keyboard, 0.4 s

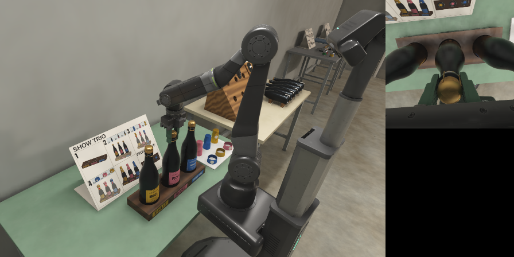R -35 596 881, 0 100 0, 62 0 79, 34. Base. Camera 1609, 5 52 85, 100 -9 0

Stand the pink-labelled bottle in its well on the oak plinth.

> f8 x34
